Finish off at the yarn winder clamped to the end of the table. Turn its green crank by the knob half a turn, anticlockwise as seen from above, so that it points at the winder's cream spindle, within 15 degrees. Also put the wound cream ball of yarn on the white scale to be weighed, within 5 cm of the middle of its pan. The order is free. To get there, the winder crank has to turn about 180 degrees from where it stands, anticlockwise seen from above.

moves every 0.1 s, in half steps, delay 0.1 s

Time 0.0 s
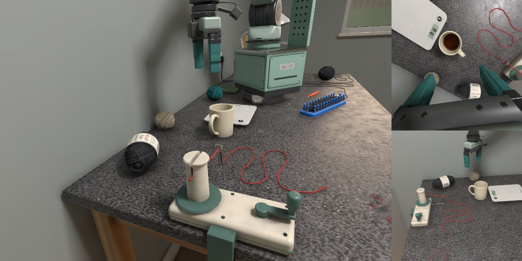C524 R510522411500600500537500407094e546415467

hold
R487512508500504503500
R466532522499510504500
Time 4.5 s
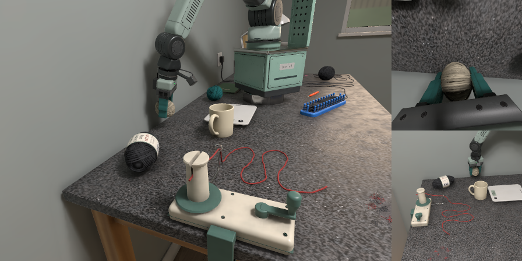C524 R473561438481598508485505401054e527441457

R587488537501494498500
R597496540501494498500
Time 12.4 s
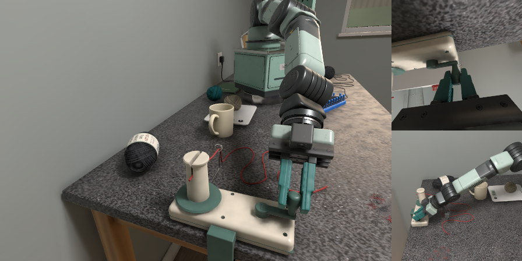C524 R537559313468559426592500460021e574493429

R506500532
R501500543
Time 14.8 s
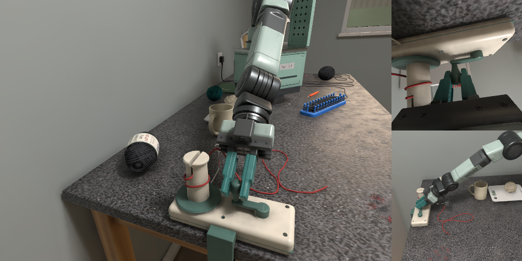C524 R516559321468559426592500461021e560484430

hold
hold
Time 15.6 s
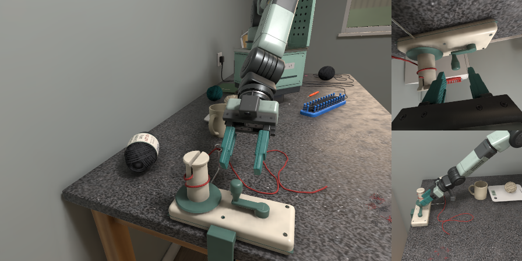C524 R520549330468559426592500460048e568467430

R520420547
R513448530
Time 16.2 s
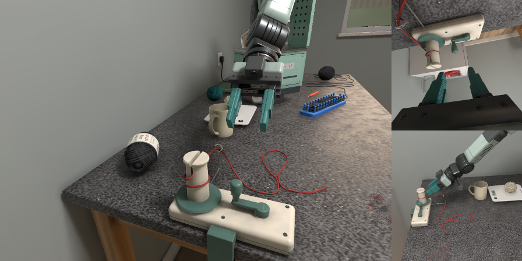C524 R524535338468559426592500460048e573447435

hold
hold
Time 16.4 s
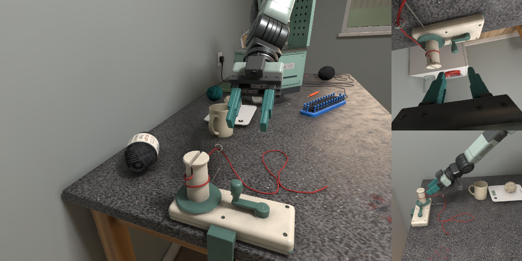C524 R524535338468559426592500460048e573447435

hold
hold
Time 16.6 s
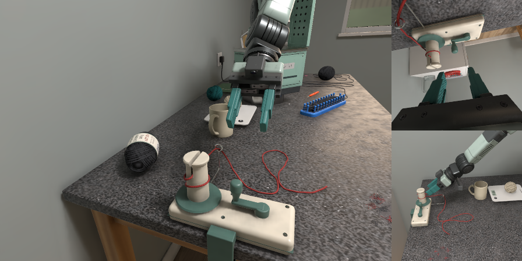C524 R524535338468559426592500460048e573447435

hold
hold
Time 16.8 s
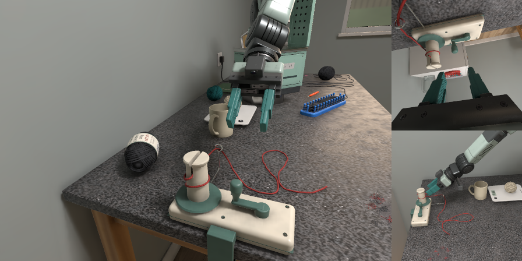C524 R524535338468559426592500460048e573447435

done
